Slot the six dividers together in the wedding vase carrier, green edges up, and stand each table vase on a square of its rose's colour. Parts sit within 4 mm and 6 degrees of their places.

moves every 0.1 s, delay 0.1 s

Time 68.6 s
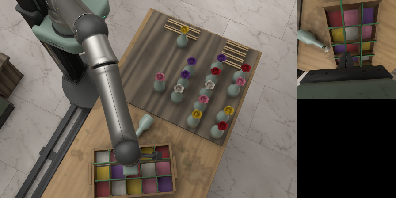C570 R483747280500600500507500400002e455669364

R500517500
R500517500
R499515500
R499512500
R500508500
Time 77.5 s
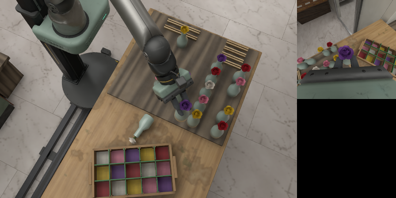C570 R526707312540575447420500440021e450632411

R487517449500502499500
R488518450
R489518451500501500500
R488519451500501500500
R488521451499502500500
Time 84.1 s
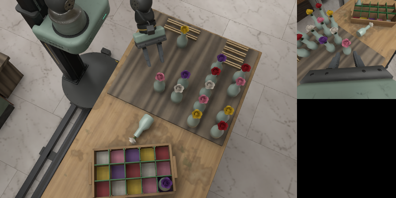C570 R504732370523574437406500466042e450636469

hold
hold
R504512490
R508523479
R509527475
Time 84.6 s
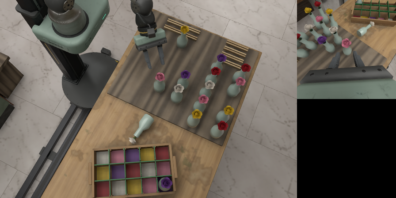C570 R505736367523574437406500466042e452637467

R507526478
R507522482
R506517486
R503509492
hold
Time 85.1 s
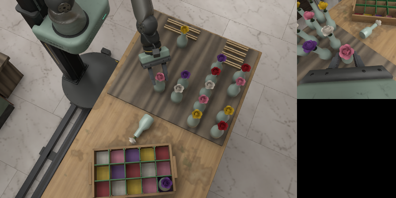C570 R509748357522574437406500467042e467641453

hold
R499500501
R499500500500500500460
R500500500500500500460
R500500500500500500467
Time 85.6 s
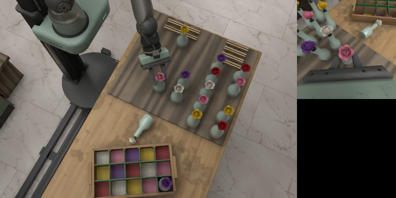C570 R509748357523574437406500466021e467641452

hold
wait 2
R499487498
R497474494
R491470482500499500500
R485473468500498500500
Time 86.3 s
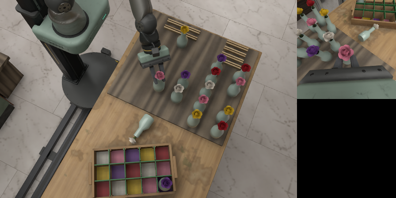C570 R508741355523574437406500466021e463639452

R480480459500498500500
R479487456
R481491454499499500500
R484492452500498500500
R489493452500498499500
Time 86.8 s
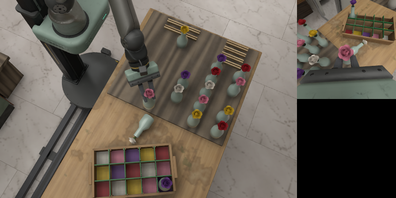C570 R497732331524574438407500463021e453630432

R493493452500498499500
R496493451500498500500
R497494450
R500495449500499500500e495511460
R502495449500498500500e497513461
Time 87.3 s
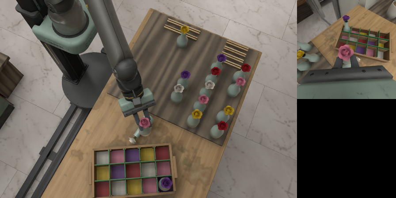C570 R494729304526575439408500460021e446631407

R503495449e497515461
R504496450499498499500e497518462
R505498450e499522463
R506499450500499500500
R506502450500498500500
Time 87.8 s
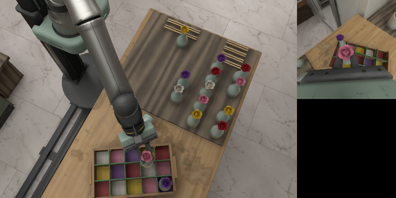C570 R497727276529574440410500457021e445641386

R505507453
R503513467
R502517485
R501512496
hold
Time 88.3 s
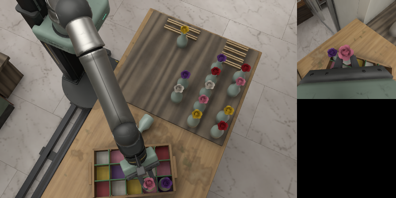C570 R498733258530575440410500456021e446655370

hold
hold
R500502500499499500500
R500504501
R500509501
R501515501
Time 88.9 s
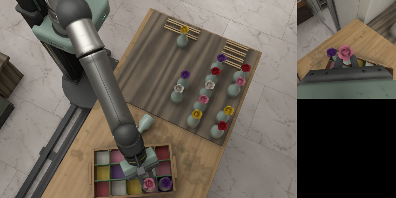C570 R498734258530574440411500455021e446655369

R500521500
R500524500
R500521500
R500516500
R500510501500500499500
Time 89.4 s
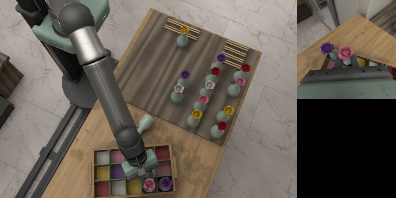C570 R499745258530574440411500455021e447659366

R500505500
R500502500
hold
hold
R500501500500500500521
hold
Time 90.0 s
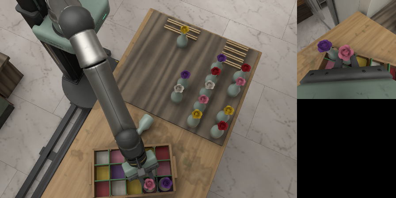C570 R499748258531574440411500455021e447661365

hold
hold
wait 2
R496491508
R493482516
R493475522500499500500
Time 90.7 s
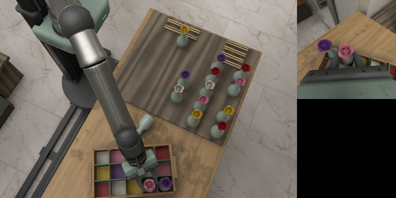C570 R498747260531574440411500455042e446659366

R495476527500497501500
R501477535500495500500
R509479543500493500500
R516484545501493501500
R520488546501493500500
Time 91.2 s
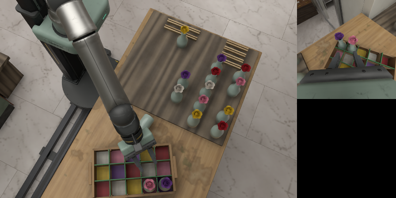C570 R498734277535573442414500449042e440644379

R523492546501492500500
R524494545500492500500
R527497545500492500500
R528497545501492501500
R528498544501492501500
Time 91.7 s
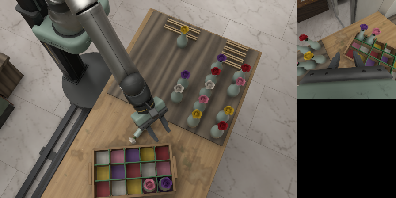C570 R511729302543574448422500437042e440635392

R528500543500492500500
R529502541500492500500
R529504538501493500500
R526507527501495500500
R519509514500496500500
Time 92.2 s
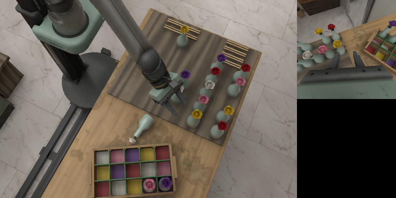C570 R527730326550574455433500426042e444633402

R510506505
hold
hold
hold
hold
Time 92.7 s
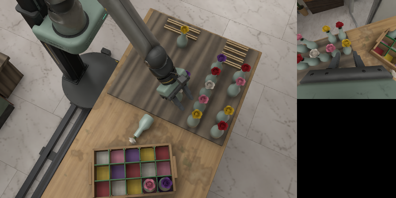C570 R532732329551574457435500424042e447634402

hold
R508512493
R516524486
R519529483
R518526485
R515522488
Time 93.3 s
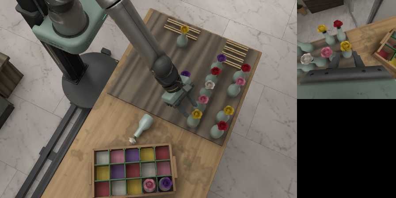C570 R537740324551574457435500424042e454640396

R513518490
R507509494
R502503499
hold
hold
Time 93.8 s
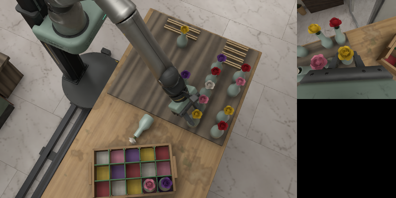C570 R543748320551574457435500424042e460647391

R500500500500500500460
R500500500500500500460
R500500500500500500476
hold
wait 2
R499485498500501500500
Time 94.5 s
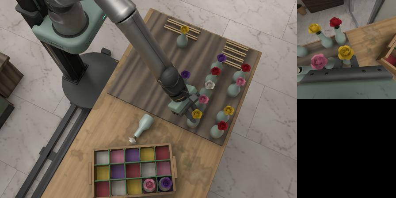C570 R543748320551574457435500424021e460647391

R497469496500502500500
R490458489500503500500
R483455481500505500500
R477456475500507500500
R474459472500507500500
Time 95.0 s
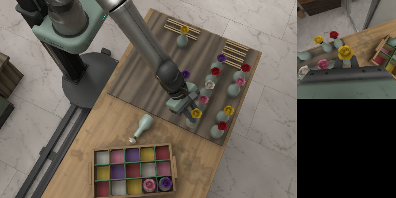C570 R538732315549574454432500427021e454640395

R472462469500507500500
R471464467500507500500
R470467467500507500500
R469468465500507500500
R469469465500507500500
